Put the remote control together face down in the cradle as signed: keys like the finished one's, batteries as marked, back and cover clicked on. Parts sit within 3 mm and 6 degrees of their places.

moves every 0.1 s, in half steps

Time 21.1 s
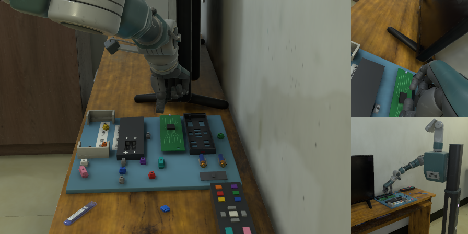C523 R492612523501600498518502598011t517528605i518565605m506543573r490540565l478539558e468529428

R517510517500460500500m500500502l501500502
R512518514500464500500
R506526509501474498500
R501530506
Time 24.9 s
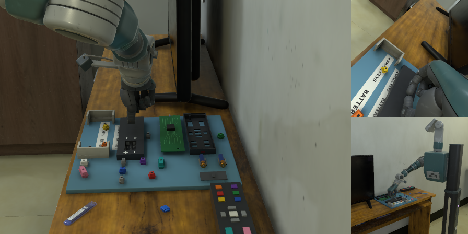C523 R473619521500600498495502600000t517535607i520551608m506543574r490540566l479539560e467532426

Rt500504500
Rt500504500
R497496500t500499500i499506500
R497482500t500493500i498511500
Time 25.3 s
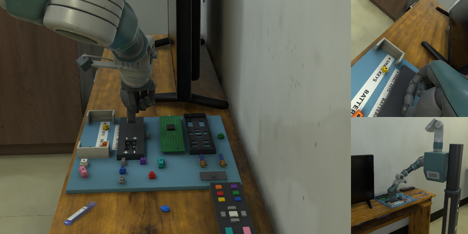C523 R473618521500600498495502600000t518539607i519553608m506543574r490540566l479539560e467532426

R497466500t500487501i498515500e503476495
R499462502t499488500i498513500
R497470500
R497482500
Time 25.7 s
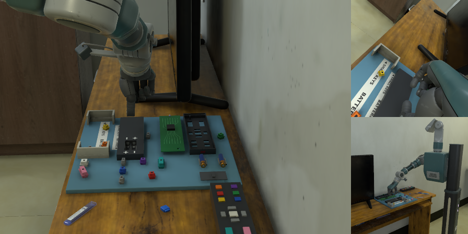C523 R473612521500600498495502600015t517526607i517569608m506543574r490540566l479539560e468527425

hold
hold
hold
R529510508t500498500i500502500
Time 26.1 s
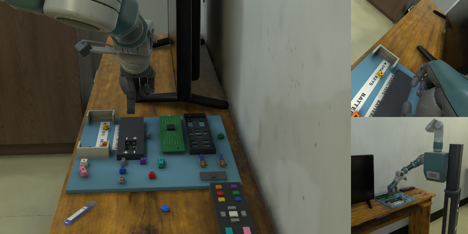C523 R473611521500600498495502600017t517525607i517570608m506543574r490540566l479539560e468527425

R560520515
R584528520t500498500i500501500
R587528519499500502500
R573524514
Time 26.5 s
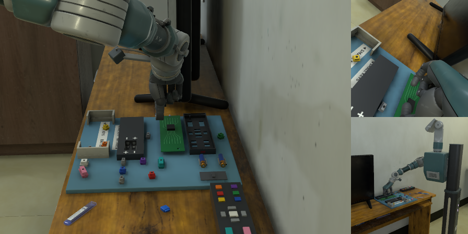C523 R491617524499600497495503600020t517523607i517572608m506543574r490540566l479539560e468534431

R549516510
R524508504
R508500503
R499498502
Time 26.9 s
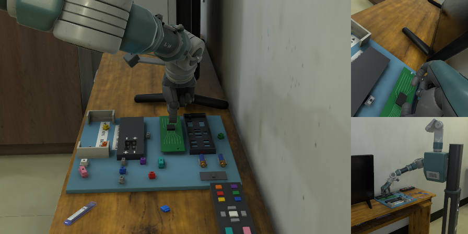C523 R496618525499600497495503600020t517523607i517571608m506543574r490540566l479539560e468537435

hold
R497502500
R498514499500502497500e499500502
R497528498499504494500e500506507
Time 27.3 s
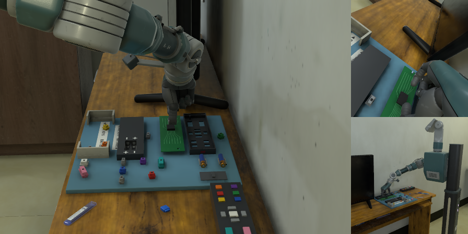C523 R496620525500600497496503600020t517523607i517571608m506543574r490540566l479539560e468537435

R497532498e497514505
R497528498e497518508
R498516499
hold
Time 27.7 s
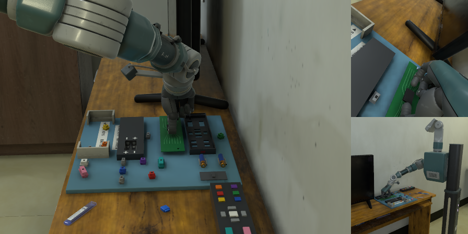C523 R496625524501600497497503600020t517523607i517571607m506543574r490540566l479539560e468539436

hold
Rt500503500i500498501
Rt500505500i500495501
Rt501505500
Ri501495500
